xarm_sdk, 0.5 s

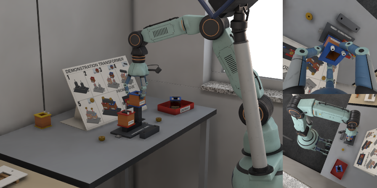R 495 32 156, 0 4 -100, 11 99 4, 47, tips 0 -24 145, 32 18 146, -29 17 146. Base. Camera -474 1721 717, 47 -84 -28, -87 -49 -1
arm.set_servo_cartesian([494.7, 31.6, 156.0, 177.9, -0.2, 173.8])
arm.set_gripper_position(280)
arm.move_thumb(0.0, -23.7, 145.1)
arm.move_index(32.0, 18.0, 146.0)
arm.move_middle(-29.5, 16.7, 146.1)
base.move(0.0, 0.0, 0.0)

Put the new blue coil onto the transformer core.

arm.set_servo_cartesian([494.9, 31.4, 143.9, 177.7, -0.2, 173.8])
arm.set_gripper_position(192)
arm.move_thumb(0.0, -16.7, 142.1)
arm.move_index(1.1, 11.0, 134.0)
arm.move_middle(0.5, 10.6, 133.1)
base.move(-0.1, 0.0, 0.0)
